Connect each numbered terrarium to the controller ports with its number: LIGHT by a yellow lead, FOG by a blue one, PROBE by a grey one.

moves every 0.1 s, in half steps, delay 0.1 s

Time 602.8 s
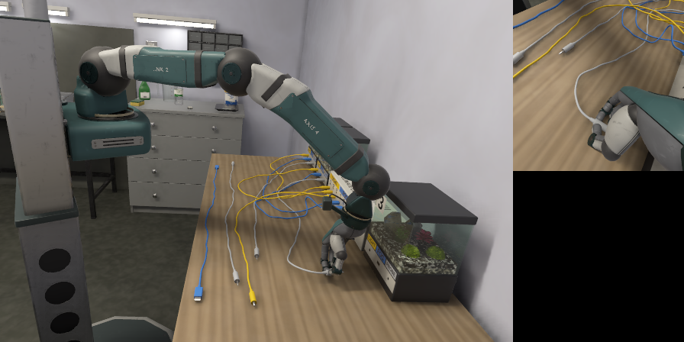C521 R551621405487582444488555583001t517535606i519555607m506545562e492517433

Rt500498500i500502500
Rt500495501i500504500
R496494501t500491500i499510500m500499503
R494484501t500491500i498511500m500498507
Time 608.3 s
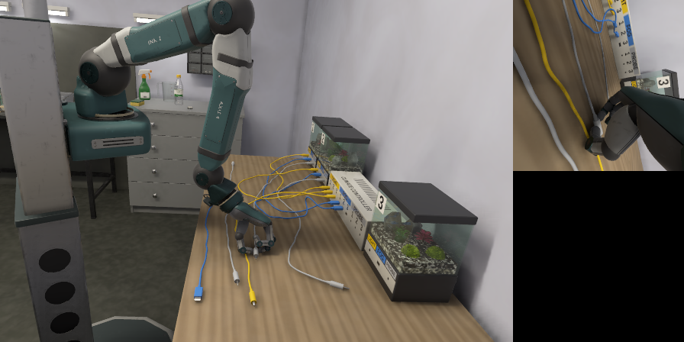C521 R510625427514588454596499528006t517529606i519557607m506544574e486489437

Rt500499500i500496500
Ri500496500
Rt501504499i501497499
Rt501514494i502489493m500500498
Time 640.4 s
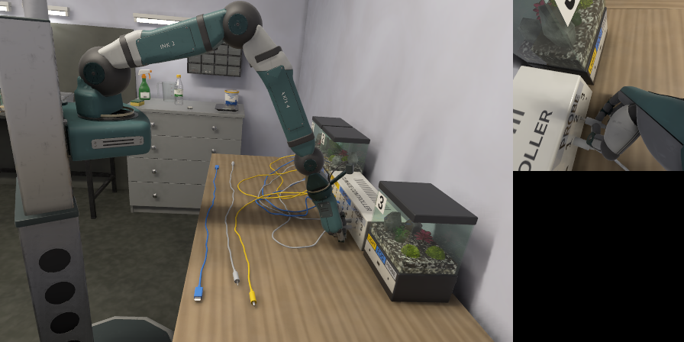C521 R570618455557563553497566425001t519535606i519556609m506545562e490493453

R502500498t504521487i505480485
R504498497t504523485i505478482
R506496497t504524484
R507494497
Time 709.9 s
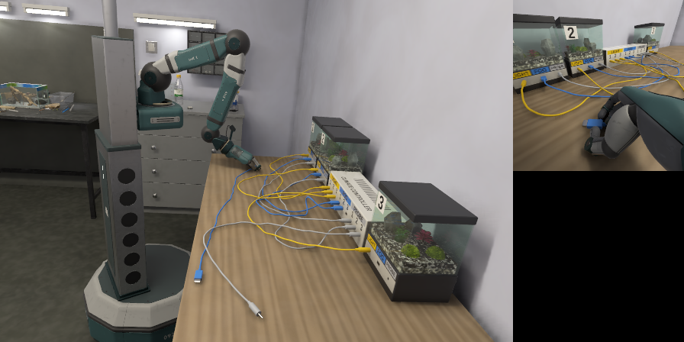C521 R508624582554572544564500423010t517529606i518564608m506544574e482503576

Rt500497500i501495500
Rt500496500i501494500
Ri501494500
Ri501494500
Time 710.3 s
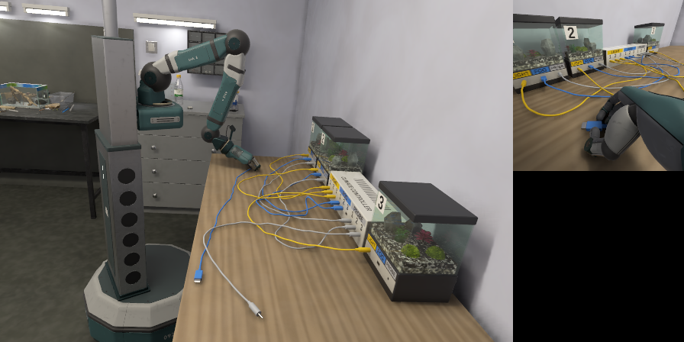C521 R508624582554572544564500423009t517527606i518558608m506544574e482503576

Ri501494499
Rt500501500i500499499
Rt500503499i500499498m500500498
Ri500500499m500500497
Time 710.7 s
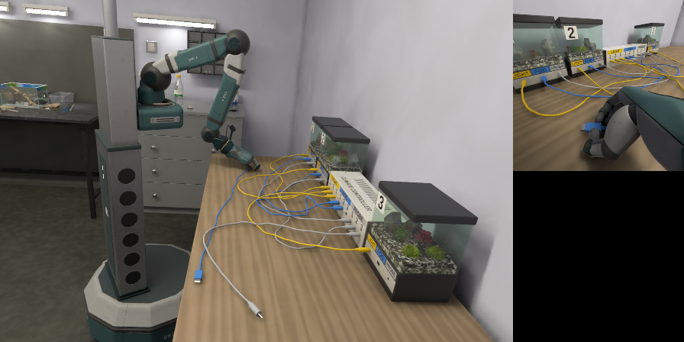C521 R508624582554572544564500423008t517526607i519554608m506544574e482503576

Rt500503499i500498499
R500504500m500500497
R500508500m500500497
R500510500
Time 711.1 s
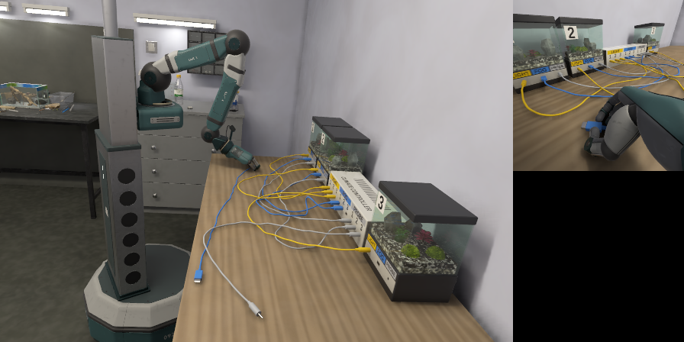C521 R508624582554572544564500423007t518528607i519555608m506544571e482504576

R500510500
hold
hold
Rt499507497i501492496
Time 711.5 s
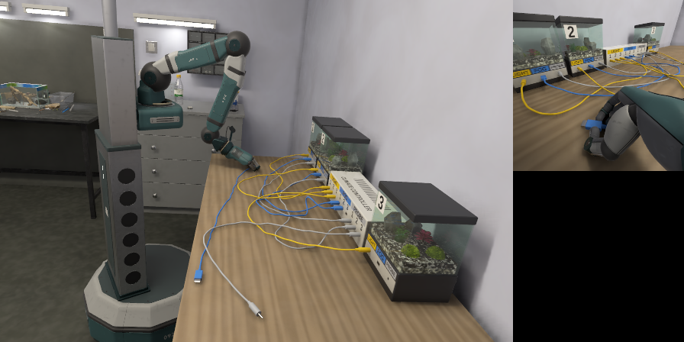C521 R508625582554571544564500423007t518528606i519556608m506544569e482505576

Rt500516493i503485490m500500499
Rt501523487i505478483m500500497
Rt502523486i506476482
Rm500500497
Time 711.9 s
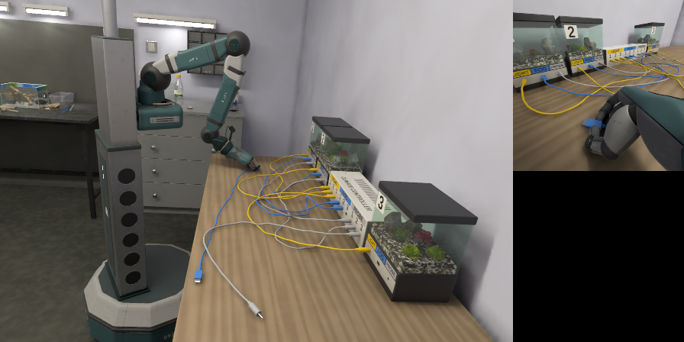C521 R508625582554572544564500423005t519530607i519557609m506544567e482505576

Rt501522485m500500497
hold
hold
R500498500m500501499
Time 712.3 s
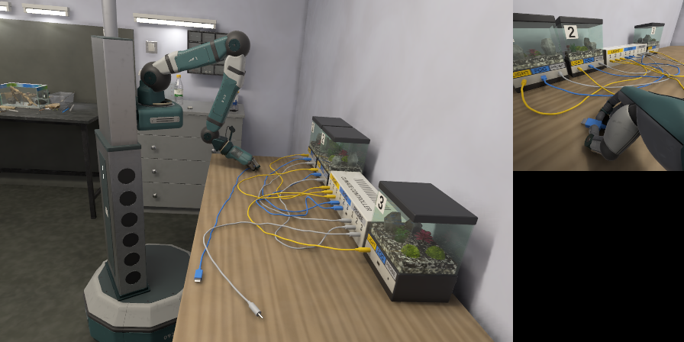C521 R508625582554571544564500423004t520531608i519557609m506544564e482505576

R504486497
R513470485500504500500t499520485i506476481m500501499
R525460469502508500500t498516488i505479485m500501498
R541456447502514502500t497512491i504482488
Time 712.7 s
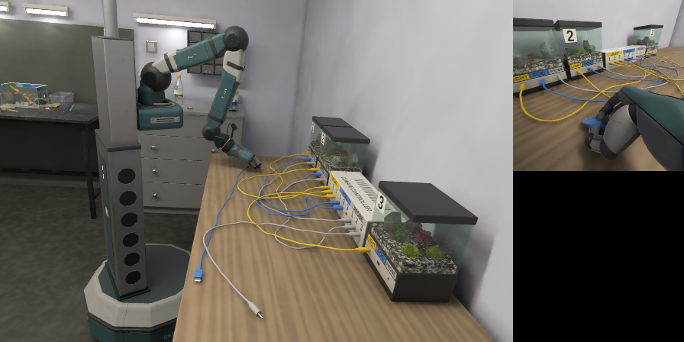C521 R509622581554572544563500422004t521532608i518557609m506545563e480501575

R556456428504518501500t496508493i503485491
R564456417504520501500
R565458414504518501500t497511491i504483489m500500501
R562464407502518502500t498513490i503481486
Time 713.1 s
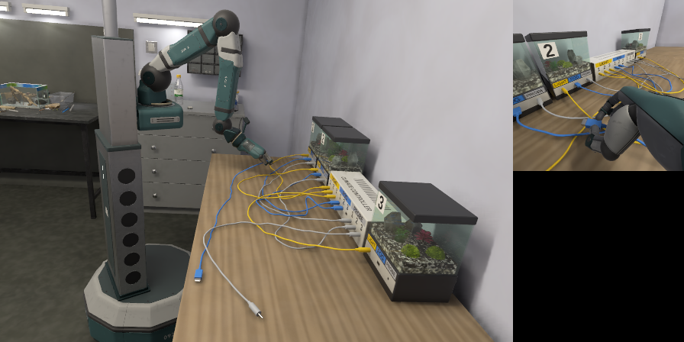C521 R522612565559571538552503415005t519532608i519557610m506545561e472489570

R556472400502520502500t499515488i504479484
R549482395504520501500t500518487i506477482
R543490392504520501500t500520486i505475480
R540494389504520499500t501521485i506474479
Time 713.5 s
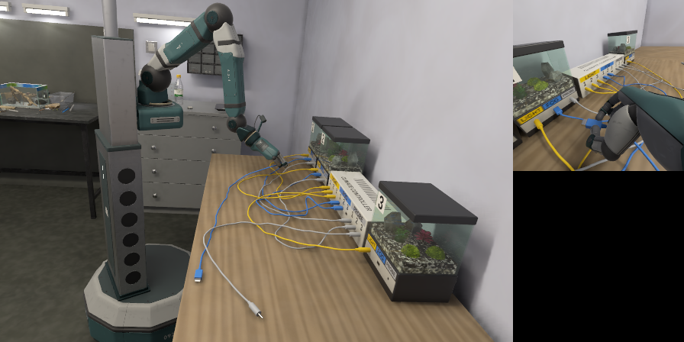C521 R534606544563570532539506408005t518532608i518558610m506545562e466485563

R540494387502520500500
R540494387502518500500i506474478
R540494387502518502500
R540496387504516501500
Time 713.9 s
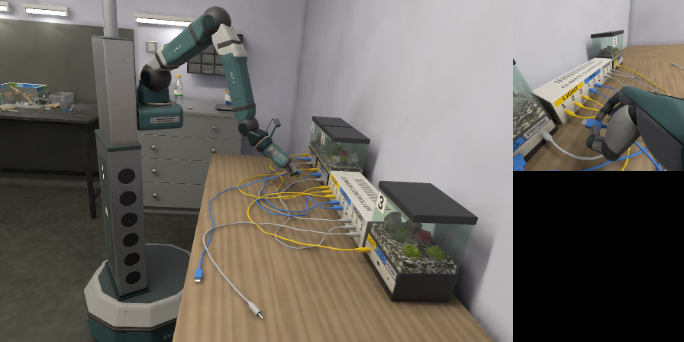C521 R544605521567570525526509404005t517532608i518557610m506545562e465488554

R538498387502516500500
R538504387502514500500
R538510389502514500500
R538518389502512500500
